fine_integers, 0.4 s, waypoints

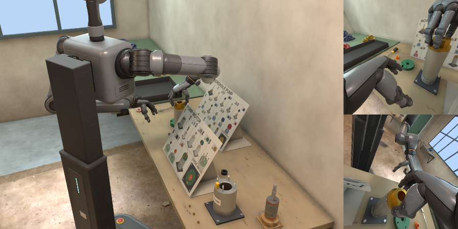R 493 -94 1006, -1 0 -100, -57 82 0, 57, tips 16 10 123, 27 85 125, 6 83 125, -13 41 61. L 396 35 923, 19 -48 -85, -93 -36 0, 79, tips 17 1 123, 28 -94 125, 6 -94 125, -13 -40 67. Base. Camera -846 -1141 1857, 68 56 -48, 63 -78 -2
49297,-9443,100551,9371,-29912,14,5702,1634,1032,12340,2702,8485,12468,560,8282,12459,-1331,4120,6132,39632,3493,92330,22779,-15665,6421,7872,1699,98,12335,2789,-9408,12481,560,-9439,12470,-1309,-4009,6685,0,0,0

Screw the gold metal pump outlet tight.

49443,-9379,100670,21363,-22926,24,5759,1642,913,12336,2658,8420,12467,560,8325,12462,-1331,4020,6632,39644,3577,92324,22766,-15658,6424,7846,1748,173,12289,2803,-9451,12467,560,-9465,12493,-1315,-4008,6695,-2,0,-1
